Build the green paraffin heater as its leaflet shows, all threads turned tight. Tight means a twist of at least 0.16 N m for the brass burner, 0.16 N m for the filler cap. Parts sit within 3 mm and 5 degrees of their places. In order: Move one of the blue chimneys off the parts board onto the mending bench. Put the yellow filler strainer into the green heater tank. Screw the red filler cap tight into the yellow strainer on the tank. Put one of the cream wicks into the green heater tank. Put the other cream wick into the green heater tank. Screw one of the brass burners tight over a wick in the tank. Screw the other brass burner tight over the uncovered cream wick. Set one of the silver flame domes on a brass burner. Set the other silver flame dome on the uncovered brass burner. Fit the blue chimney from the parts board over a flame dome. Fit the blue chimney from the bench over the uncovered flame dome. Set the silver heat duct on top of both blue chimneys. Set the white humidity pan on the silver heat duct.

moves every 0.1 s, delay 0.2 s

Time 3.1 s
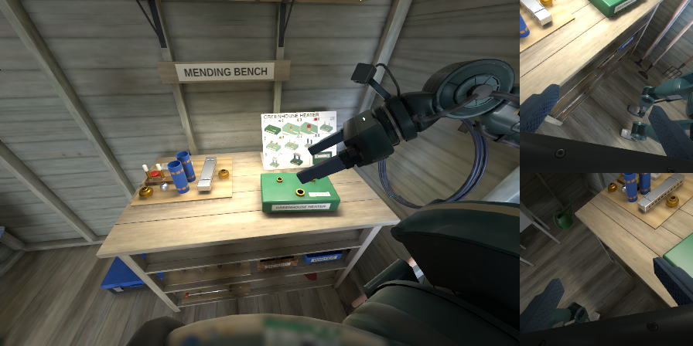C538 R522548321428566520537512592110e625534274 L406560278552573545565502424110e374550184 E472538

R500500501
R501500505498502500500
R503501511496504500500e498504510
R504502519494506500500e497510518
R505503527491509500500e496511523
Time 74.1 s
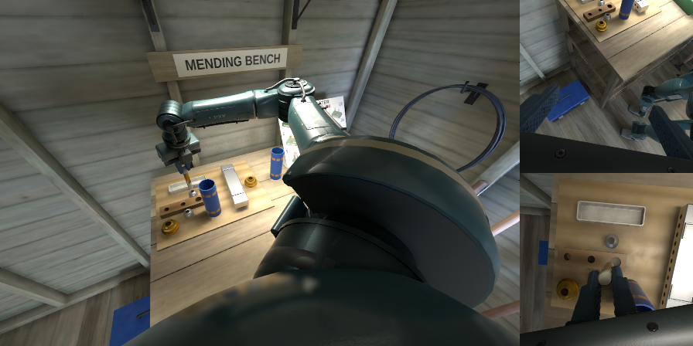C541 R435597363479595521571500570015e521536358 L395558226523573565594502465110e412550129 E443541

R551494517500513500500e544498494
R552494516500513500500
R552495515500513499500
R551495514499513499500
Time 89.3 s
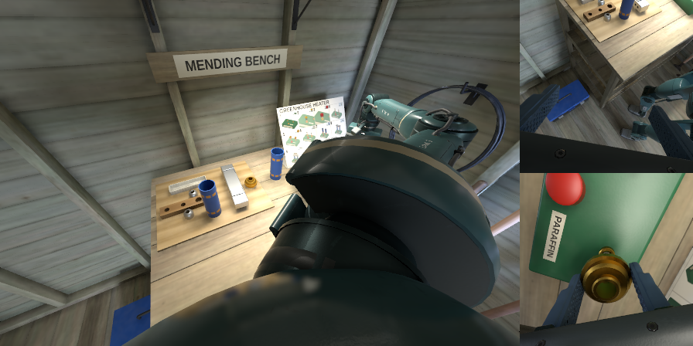C541 R599607402502600500418502558056e589544328 L395559226523573565594502465110e412550129 E443541

R500500500
R500505500
R500515500
R499522500
R499524500
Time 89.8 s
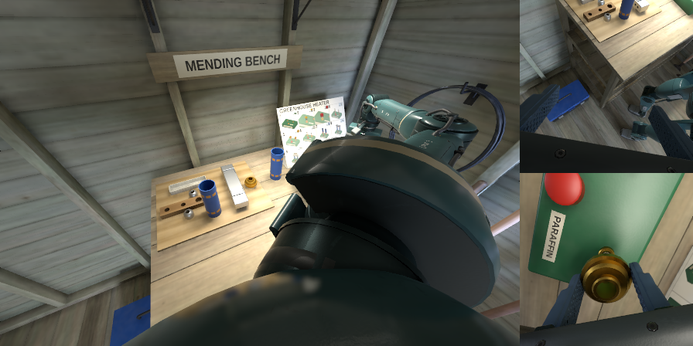C541 R599608402502600500419501558056e589544328 L395559226523573565594502465110e412550129 E443541

R500521500
R500515500
R500509500
hold
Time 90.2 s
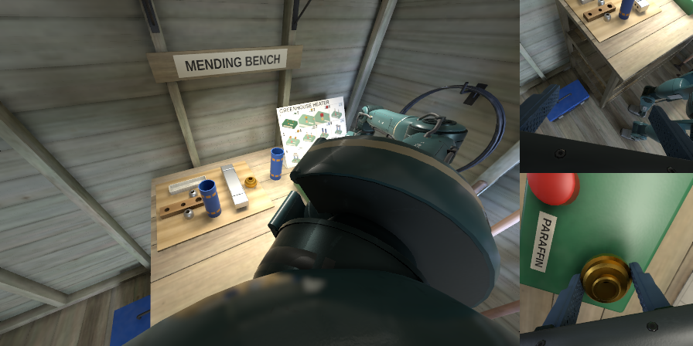C541 R599616402502600500419501558056e588546329 L395559226523573565594502465110e412550129 E443541

hold
hold
R500501499
R500503500
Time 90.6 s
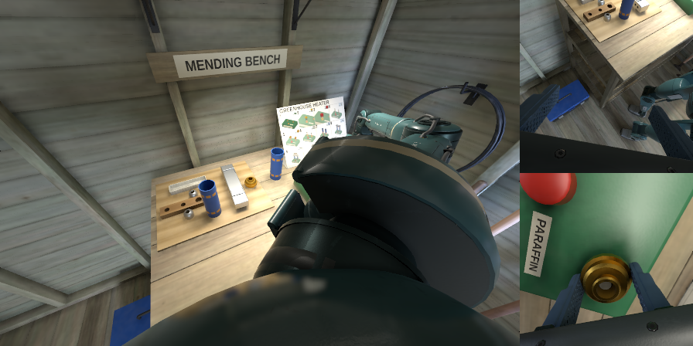C541 R599620402502600500418501558056e587547330 L395559226523573565594502465110e412550129 E443541

R500505500
R500505500
R500505500
R500505500
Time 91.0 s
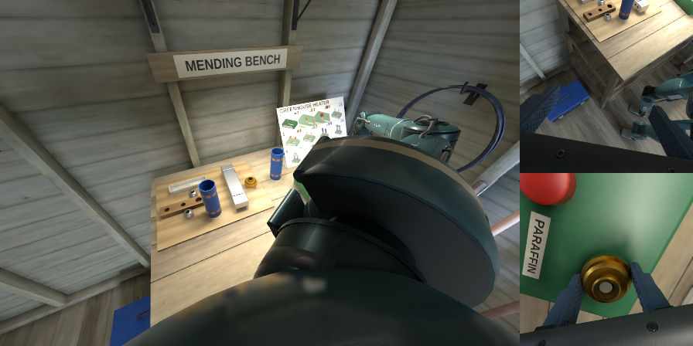C541 R599622402502600500418501558056e587547330 L395559226523573565594502465110e412550129 E443541

R500499500
hold
hold
hold
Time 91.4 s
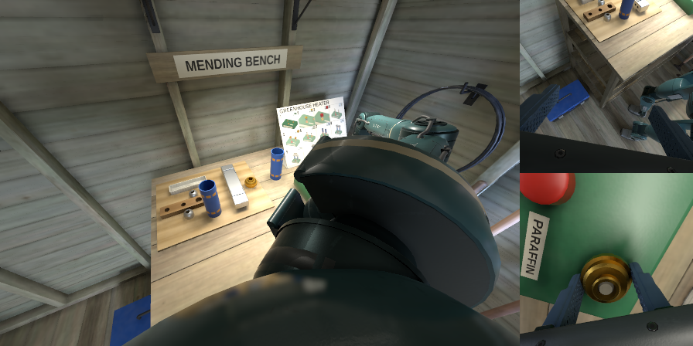C541 R599622402502600500418501558056e587548330 L395559226523573565594502465110e412550129 E443541

hold
hold
R500499500500523500500
R500499500500546500500
R499499500500556500500e500499500
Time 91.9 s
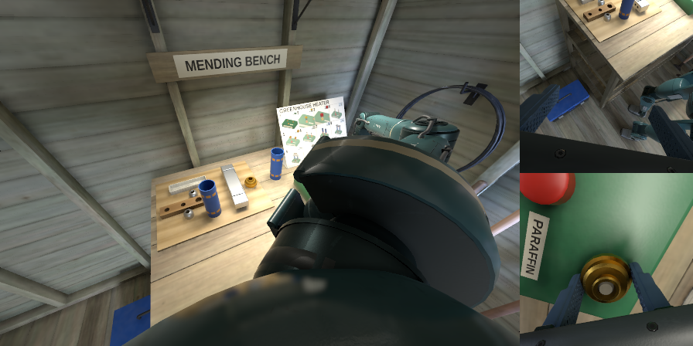C541 R599622402502600500420501560056e587548330 L395559226523573565594502465110e412550129 E443541

R499499500500556500500
R499499500500557500500
R500499500500557500500e500500499
R500499500500556500500
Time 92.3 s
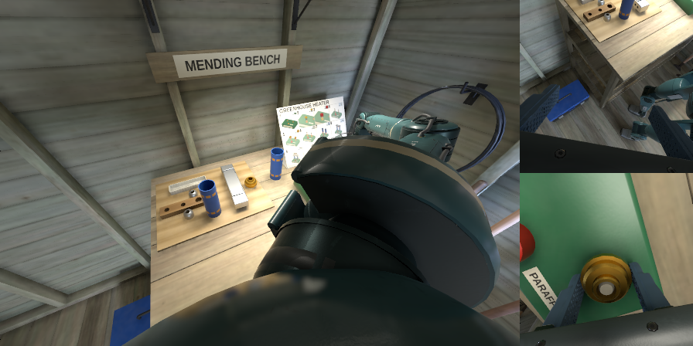C541 R599622402502600500489500599056e587547330 L395559226523573565594502465110e412550129 E443541

R500499500500556500500
R500499500500557500500
R500499500500557500500e500500501
R500499500500557500500
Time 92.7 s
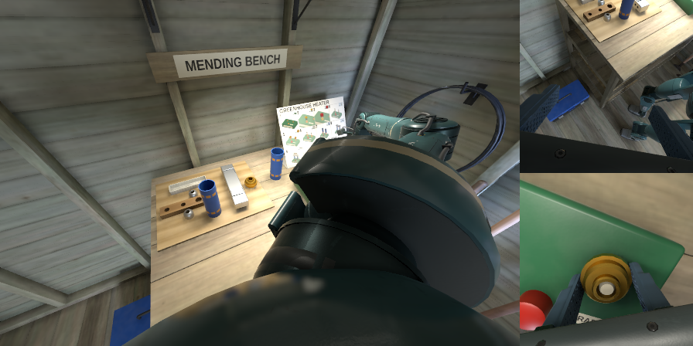C541 R599622402502600500558499582056e587546330 L395559226523573565594502465110e412550129 E443541

R500499500500557500500
R500499500500556500500
R500499500500556500500e500501501
R500499500500557500500
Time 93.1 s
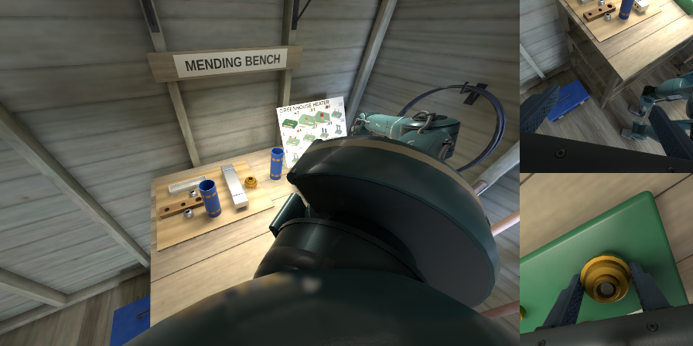C541 R599622402502600500600498502056e586545331 L395559226523573565594502465110e412550129 E443541

R500499500500558500500
R500499500500557500500
R500499501500556500500e499500500
R500499501500556500500
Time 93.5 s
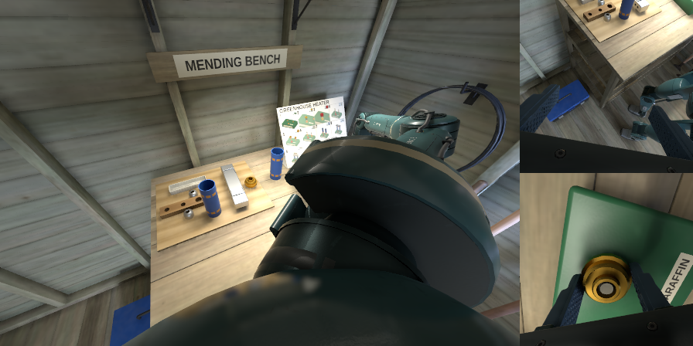C541 R599622402502600500568499427056e586544331 L395559226523573565594502465110e412550129 E443541

R500499500500557500500
R500499500500556500500
R500499500500557500500e500499500
R500499500500557500500
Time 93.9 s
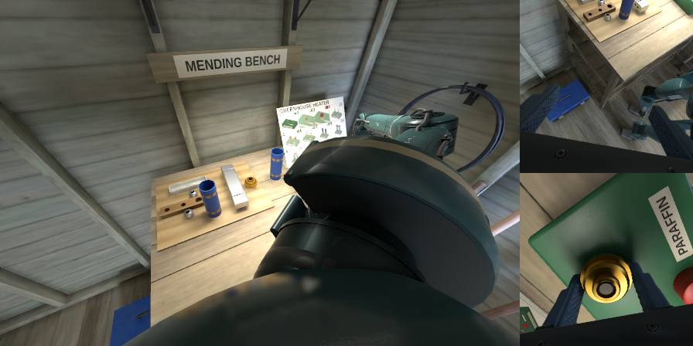C541 R599623402502600500493500400056e586544331 L395559226523573565594502465110e412550129 E443541

R500499500500557500500
R500499500500557500500
R500499500500553500510e499497501
R500499500500533500500
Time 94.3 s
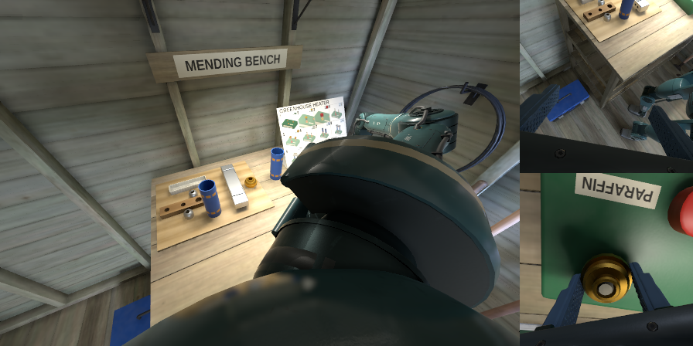C541 R599623402501600500421501438056e586543332 L395559226523573565594502465110e412550129 E443541

R500499500500513500500
hold
R500500500500496500500
R500500500500477500500
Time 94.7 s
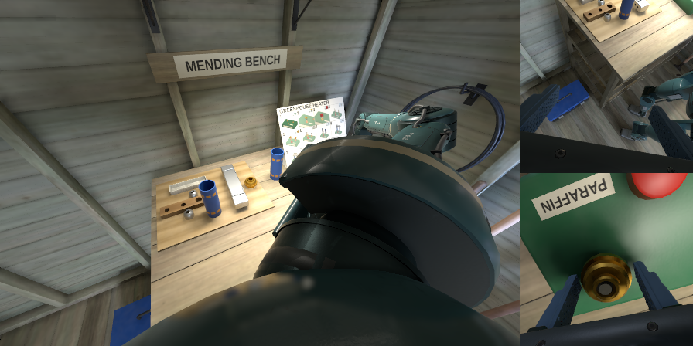C541 R599623402501600500403501474066e585542332 L395559226523573565594502465110e412550129 E443541

R500500500500457500500
R500501500500447500500e501505498
R500501500500445500500
R501500500500445499500
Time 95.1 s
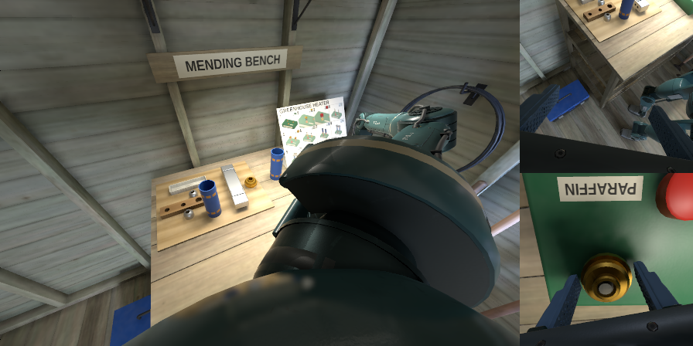C541 R599623402501600500423501437066e585542332 L395559226523573565594502465110e412550129 E443541

R501500500500444499500
R500500500500445500500e501504499
R499500500500445500500
R500500500500445500500
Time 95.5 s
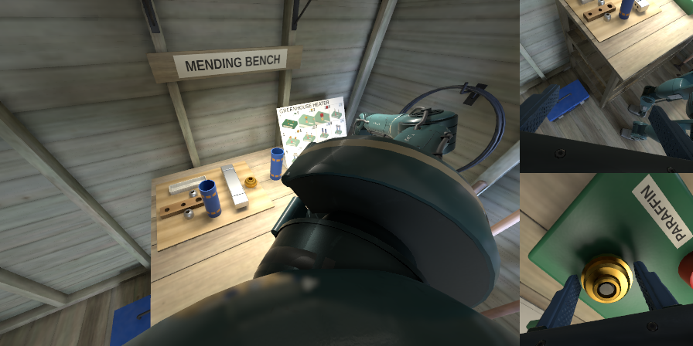C541 R599623402502600500492500400066e586543332 L395559226523573565594502465110e412550129 E443541

R500500500500444500500e501505498
R500500500500445500500
R500500500500445500500
R500500499500445500500
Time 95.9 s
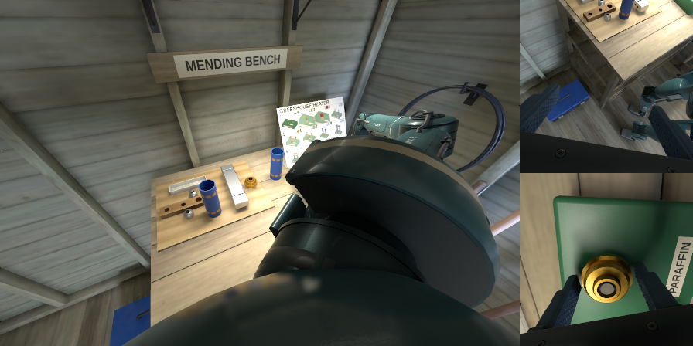C541 R599623402502600500567499426066e586545331 L395559226523573565594502465110e412550129 E443541

R500500500500445500500
R500500500500444500500e501505499
R500500500500445500500
R500500500500445500500
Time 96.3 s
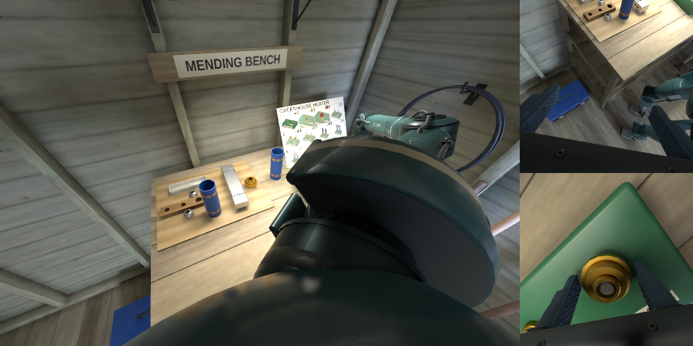C541 R599623402502600500600498497066e586545331 L395559226523573565594502465110e412550129 E443541

R500500500500445500500
R500501500500445500500
R500501500500448500500e500504499
R500500500500466500500
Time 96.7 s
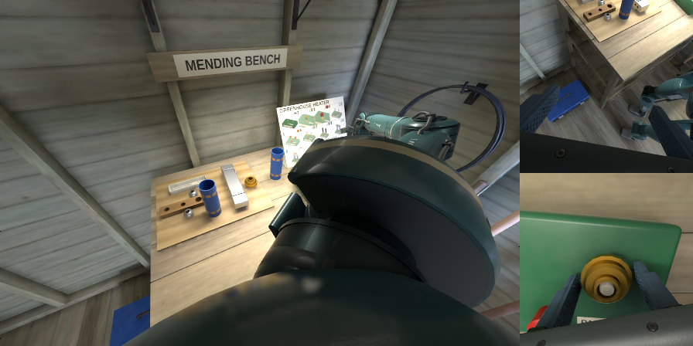C541 R599622402501600500571499570066e587545331 L395559226523573565594502465110e412550129 E443541

R500500500500488500500
hold
hold
R500500500500500500481
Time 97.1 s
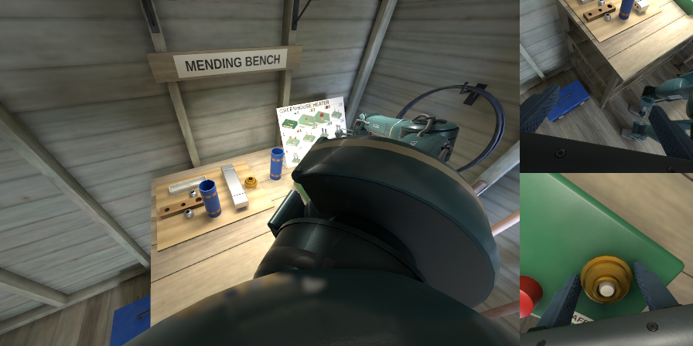C541 R599623402502600500538499592066e587547330 L395559226523573565594502465110e412550129 E443541

hold
hold
hold
R499500500500504500500
R500500500500523500500
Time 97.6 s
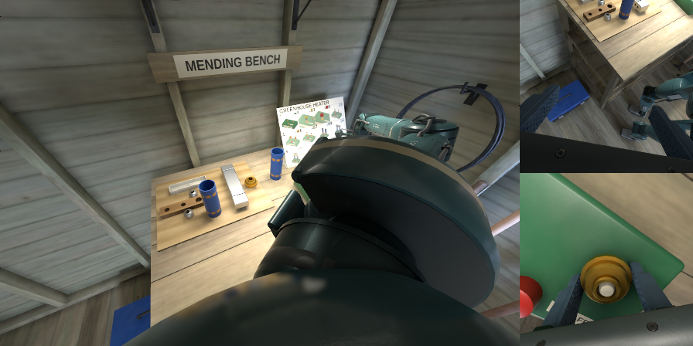C541 R599623402502600500538499592058e587547330 L395559226523573565594502465110e412550129 E443541

R500500500500543500500
R500500500500553500500e500500499
R500500500500554500500
R500500500500555500500
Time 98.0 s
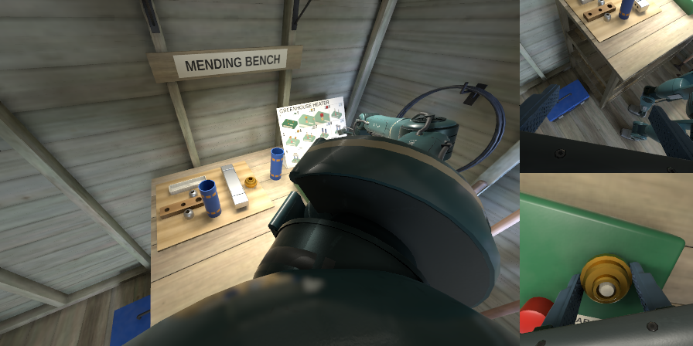C541 R599623402502600500573499569057e586546331 L395559226523573565594502465110e412550129 E443541

R500500500500556500500
R500500500500556500500e500500499
R500499500500556500500
R500499500500555500500
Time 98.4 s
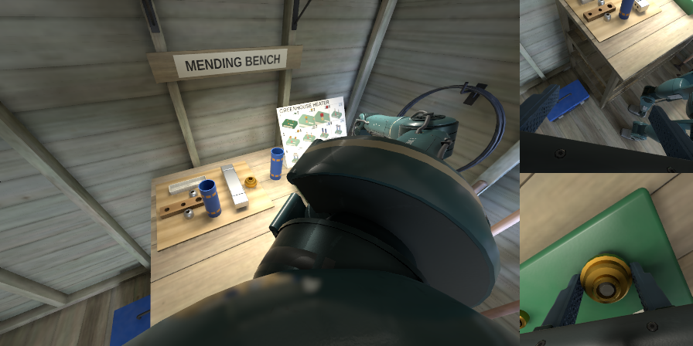C541 R599623402502600500600498495057e586545331 L395559226523573565594502465110e412550129 E443541

R500499500500555500500
R500499501500556500500e499500501
R500499501500556500500
R500499500500555500500
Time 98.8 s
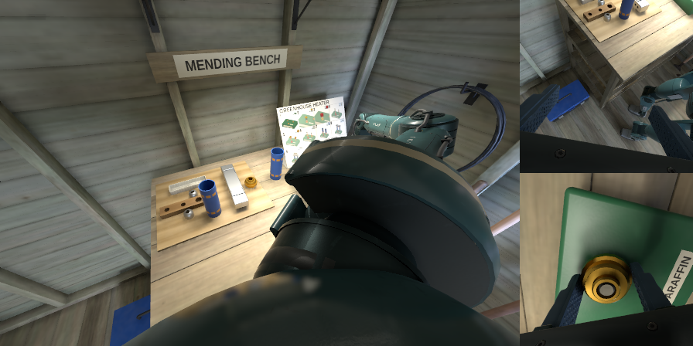C541 R599623402502600500573499432057e586544331 L395559226523573565594502465110e412550129 E443541

R500499500500555500500
R500499500500555500500e500499499
R500499500500555500500
R500499500500555500500
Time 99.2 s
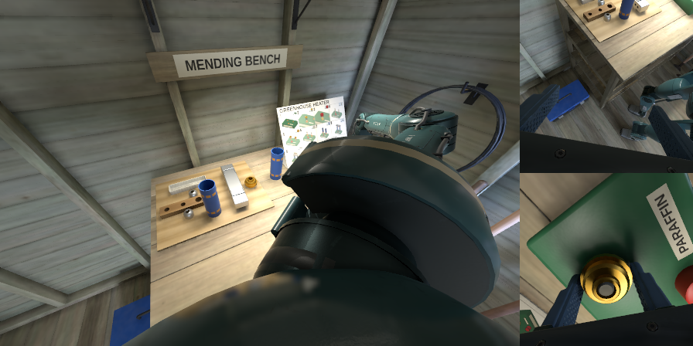C541 R599623402501600500500500400057e586543332 L395559226523573565594502465110e412550129 E443541

R500499500500555499500
R500499500500555500500e500499500
R500499500500552500510
R500499500501533500508
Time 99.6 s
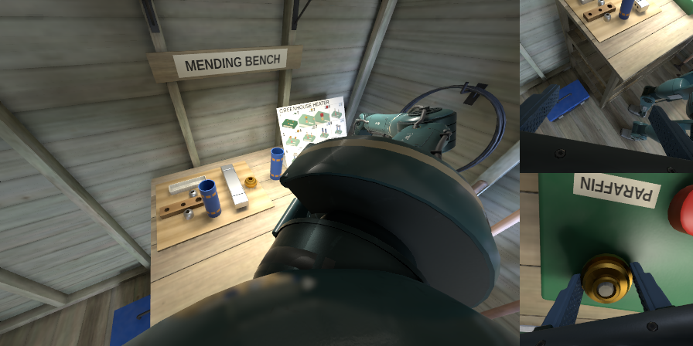C541 R599623402502600499421501438057e585542332 L395559226523573565594502465110e412550129 E443541

R500499500500513500500
R501500500500502500500
R500501500500496500500
R500500500500477500500
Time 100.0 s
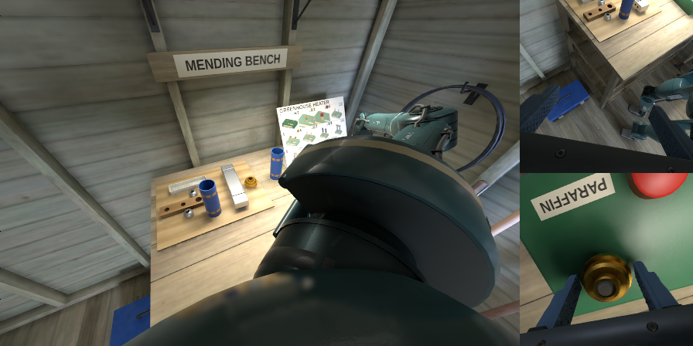C541 R599623402502600500403501474065e585542332 L395559226523573565594502465110e412550129 E443541

R500500500500457500500
R500500500500446500500e501504498
R500500500500445500500
R500500500500445500500
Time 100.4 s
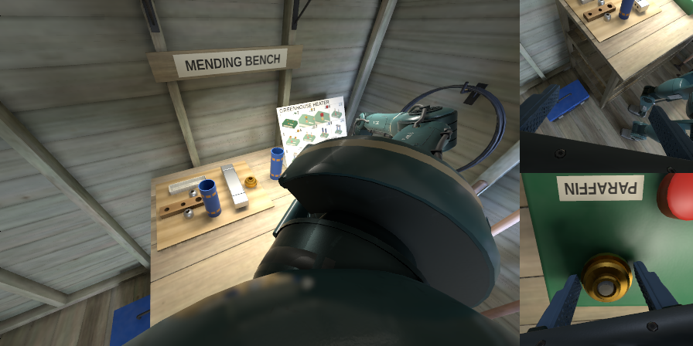C541 R599623402502600500422501437065e585542332 L395559226523573565594502465110e412550129 E443541

R500501500500445499500e501504499
R500500500500444499500
R500500500500445500500
R500500499500445500500
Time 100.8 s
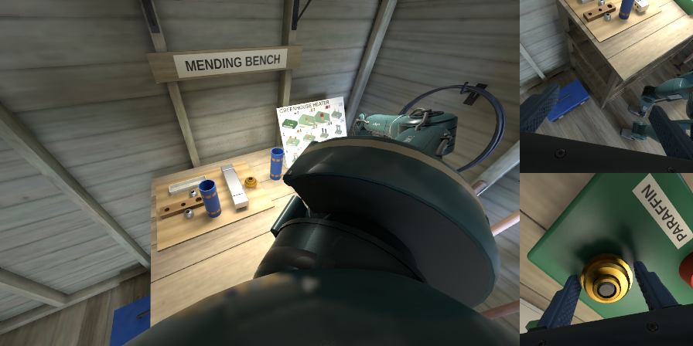C541 R599623402502600500493500400065e586544332 L395559226523573565594502465110e412550129 E443541

R500500500500445500500e501505499
R500500500500445500500
R500500500500445500500
R500500500500445500500
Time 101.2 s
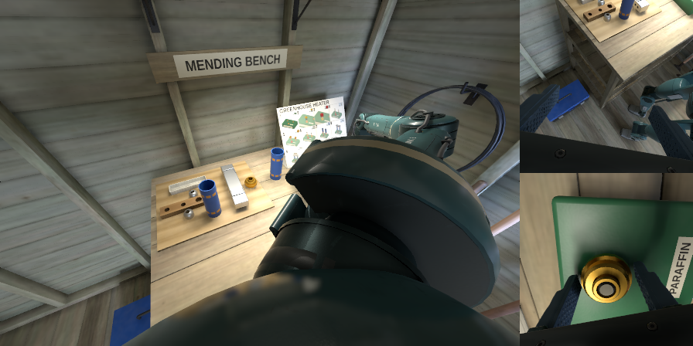C541 R599623402502600500567499426065e586545331 L395559226523573565594502465110e412550129 E443541

R500500500500444500500e500502501
R500500500500445500500
R500501500500445500500e500503499
R500500500500444500500
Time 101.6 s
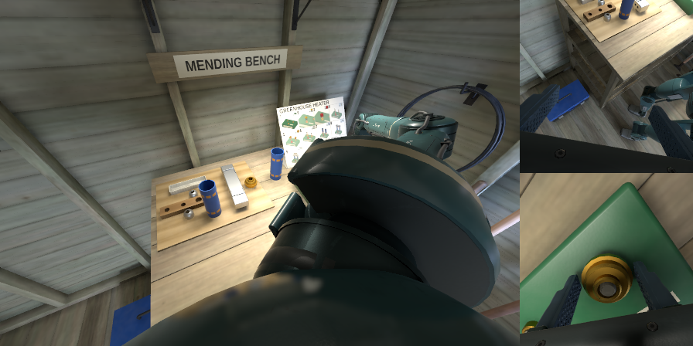C541 R599623402502600500600498497065e586545331 L395559226523573565594502465110e412550129 E443541

R500500500500445500500
R500500500500445500500e501504498
R500500500500449500500
R500500500500468500500
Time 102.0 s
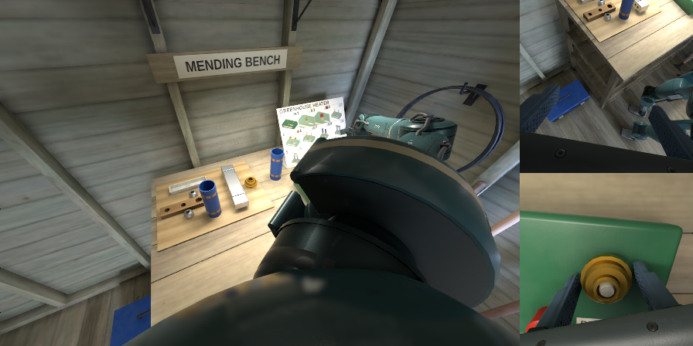C541 R599623402502600500571499571065e586546331 L395559226523573565594502465110e412550129 E443541

R500500500500488500500
hold
R500500500500500500500
R500500500500500500481
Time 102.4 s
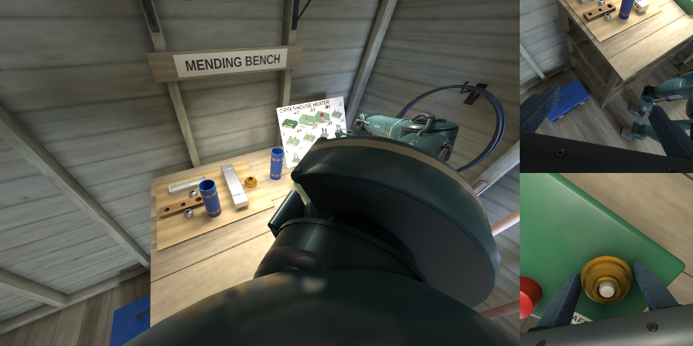C541 R599623402502600500538499592065e586547331 L395559226523573565594502465110e412550129 E443541

hold
hold
hold
R500500500500504500500
R500500500500521500500
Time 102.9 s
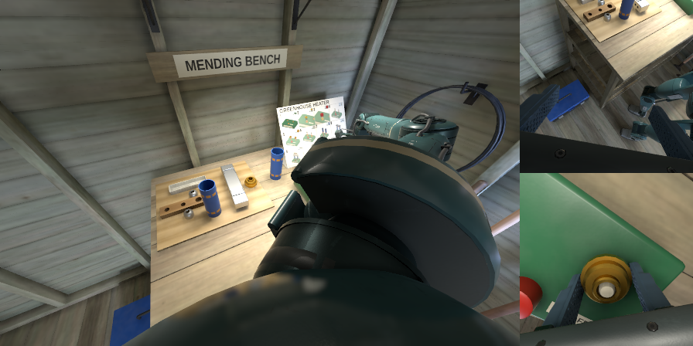C541 R599623402502600500538499592056e586547331 L395559226523573565594502465110e412550129 E443541

R500500500500540500500
R500500500500549500500e500501500
R500500500500550500500
R500500500500551500500
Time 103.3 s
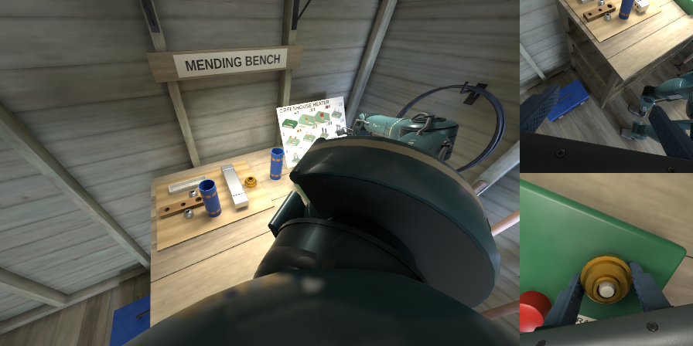C541 R599623402502600500564499577056e586546331 L395559226523573565594502465110e412550129 E443541

R500500500500551500500
R500500500500552500500e500499500
R500500500500551500500
R500500500500551500500
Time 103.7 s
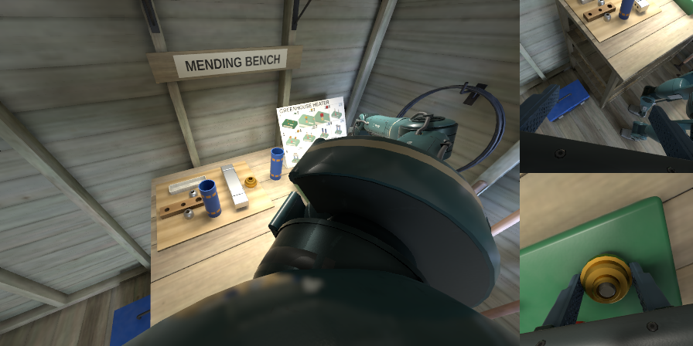C541 R599623402502600500597498523056e586546331 L395559226523573565594502465110e412550129 E443541

R500500500500551500500
R500500500500551500500e500501500
R500500500500551500500
R500500500500551500500
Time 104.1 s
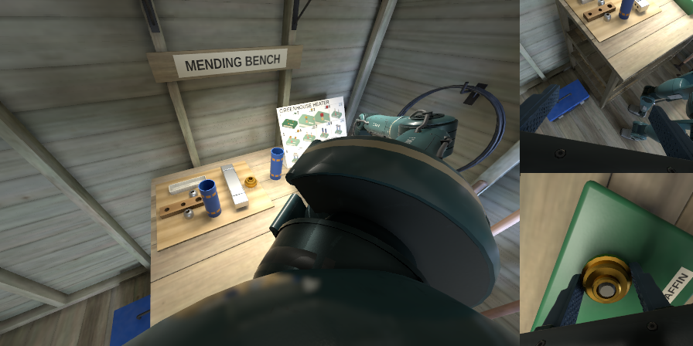C541 R599623402502600500581499442056e586544331 L395559226523573565594502465110e412550129 E443541

R500500500500551500500
R500500500500551500500e500499499
R500499500500549500500
R500499500500539500500
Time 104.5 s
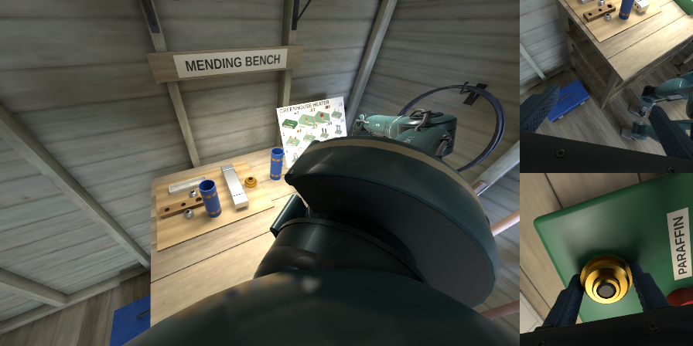C541 R599623402502600500529499404056e586544332 L395559226523573565594502465110e412550129 E443541

R500499500500527500500
R500499500500522500500
R500499500500520500500
R500499500500515500500
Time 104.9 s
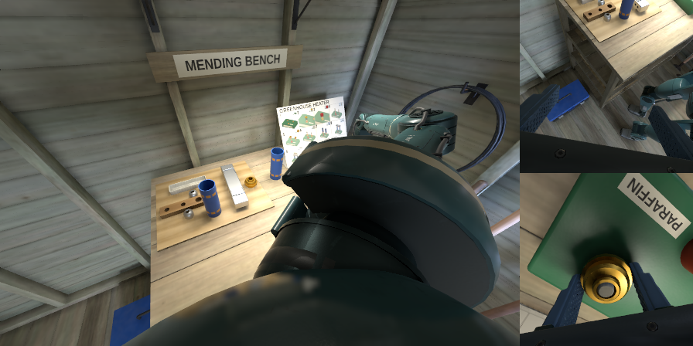C541 R599623402502600500467500405056e586543332 L395559226523573565594502465110e412550129 E443541

R500499500500510500500
R500500500500497500500
hold
hold
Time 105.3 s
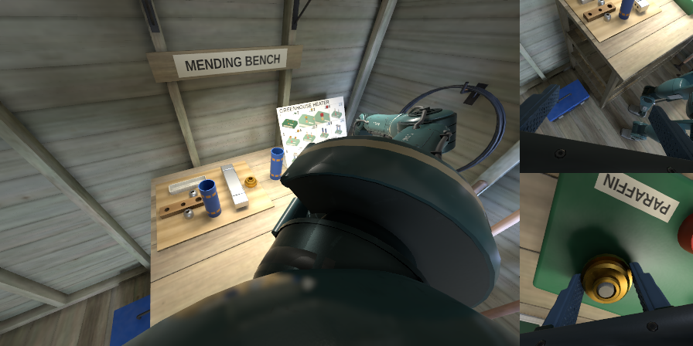C541 R599623402502600500446501416056e585543332 L395559226523573565594502465110e412550129 E443541

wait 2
R500500500500502500500
R500500500500504500500
R500500500500504500500
hold
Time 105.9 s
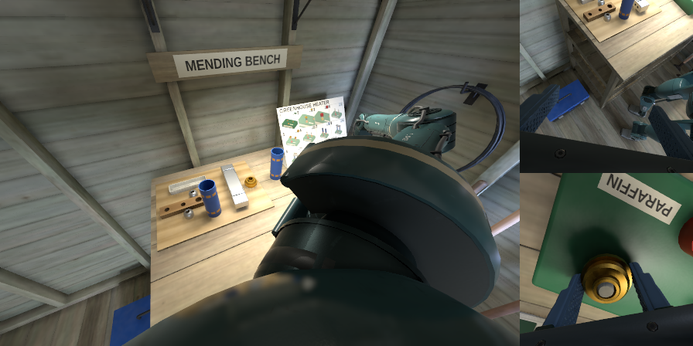C541 R599623402502600500448501415056e585543332 L395559226523573565594502465110e412550129 E443541

hold
R500500500500501500514
hold
hold
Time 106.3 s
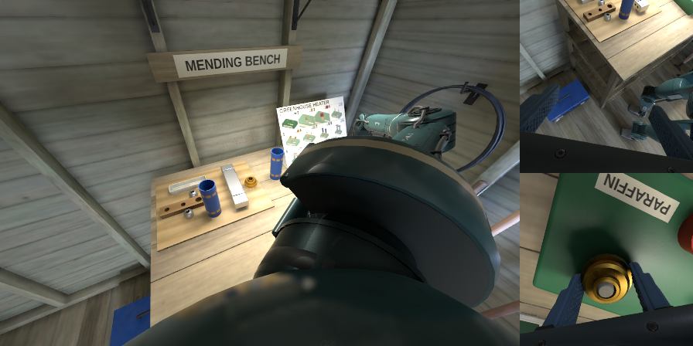C541 R599623402502600500446501416056e585542332 L395559226523573565594502465110e412550129 E443541

hold
hold
hold
R500487500
R499474500500499500500
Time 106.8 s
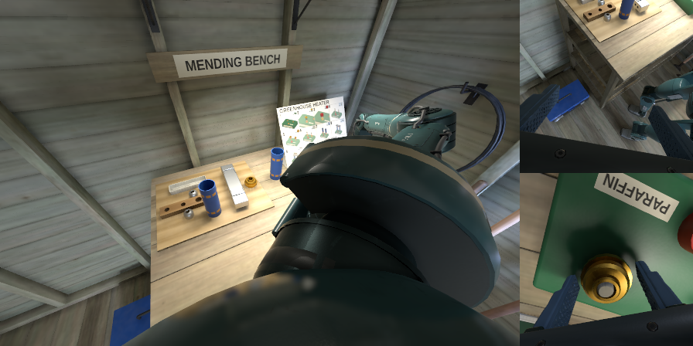C541 R599623402501600500445501416070e585542332 L395559226523573565594502465110e412550129 E443541

R492469499500492500500
R483471498500484500500e508491491
R474475498500475500500e507493491
R469481498500469500500e505495493
